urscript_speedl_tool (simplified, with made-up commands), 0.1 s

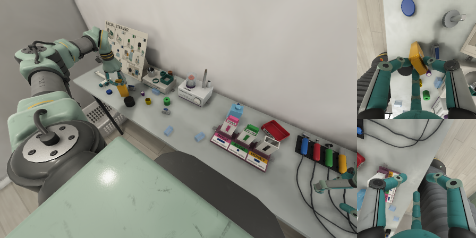R 423 403 44, 0 100 0, -68 0 -73, 47, tips 0 -32 147, 27 16 146, -28 16 146. L -351 492 626, 0 100 0, -8 0 100, 25, tips 0 24 146, 15 -11 145, -16 -11 144. Base. Camera 602, 0 81 59, 100 0 0

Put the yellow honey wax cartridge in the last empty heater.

right: speedl(in_tool([-0.007, -0.003, 0.000, 0.00, 0.00, 0.00]), a=5)
right: rq_move(169)
right: set_thumb([0.000, 0.000, 0.000])
right: set_index([0.000, 0.000, 0.000])
right: set_middle([0.000, 0.000, 0.000])
left: speedl(in_tool([-0.048, -0.024, -0.122, 0.01, 0.00, 0.09]), a=5)
left: rq_move(237)
left: set_thumb([0.000, 0.000, 0.000])
left: set_index([0.000, 0.000, 0.000])
left: set_middle([-0.008, 0.011, 0.000])
set_base([0.000, 0.000, 0.00])
